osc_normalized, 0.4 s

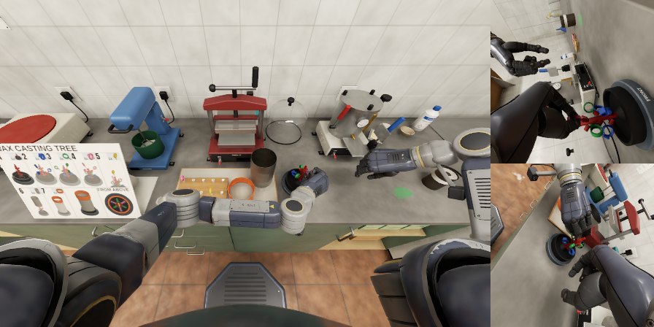R 411 -409 172, 23 -4 -97, 20 98 1, 13, tips 15 27 125, 15 67 125, 6 43 74, -10 40 66, -22 39 59. L 440 -234 130, 89 2 -46, -8 99 -11, 0, tips 15 -40 125, 17 -52 126, 6 -44 67, -10 -42 60, -22 -40 54. Base. Head 0 53. Camera 108 -3 640, 61 0 -80, 0 -100 0

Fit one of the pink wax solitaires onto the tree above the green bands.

[0.000, 0.000, 0.000, 0.000, 0.000, 0.000, 0.73, 0.000, 0.000, 0.000, 0.000, 0.000, 0.000, 0.000, 0.000, 0.000, 0.000, 0.000, 0.000, 0.000, 0.000, 0.000, 0.030, -0.001, -0.041, 0.003, -0.052, 0.001, 1.00, 0.000, 0.000, 0.000, 0.000, 0.000, 0.000, 0.000, 0.000, 0.000, 0.000, 0.000, 0.000, 0.000, 0.000, 0.000, 0.000, 0.000, 0.000, 0.000, 0.000]
